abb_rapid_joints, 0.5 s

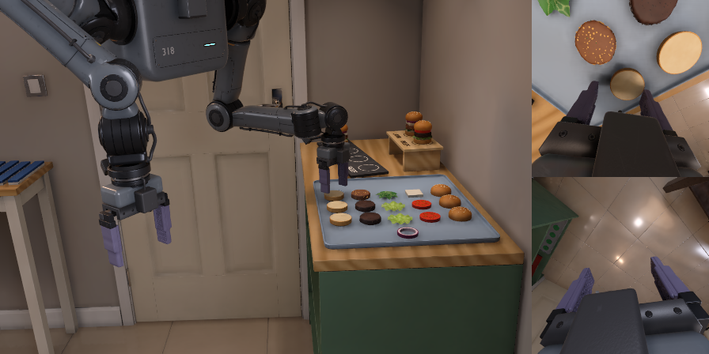R joints -46 123 10 122 -44 0 138, 353 -402 1046, 0 0 -100, 0 -100 0, 94. L joints -25 2 9 120 48 -97 -62, 252 361 903, 1 0 -100, -12 -99 0, 69. Torso joints 584. Base. Camera 1095 -907 1460, -62 71 -33, 76 64 -6
T_ROB_R: MoveAbsJ [-46.2,123.1,9.8,121.5,-44.0,0.1,138.3], vmax, fine, tool0;
T_ROB_R: g_MoveTo 94.0;
T_ROB_L: MoveAbsJ [-25.2,1.8,8.7,119.9,47.8,-97.1,-61.8], vmax, fine, tool0;
T_ROB_L: g_MoveTo 68.9;
Set_torso [584.3];
Set_base [0.0,0.0,0.0];

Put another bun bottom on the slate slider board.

T_ROB_R: MoveAbsJ [-46.0,123.0,9.7,121.5,-44.0,0.2,138.2], vmax, fine, tool0;
T_ROB_L: MoveAbsJ [-24.3,0.4,7.8,118.1,47.4,-95.3,-61.6], vmax, fine, tool0;
T_ROB_L: g_MoveTo 65.9;
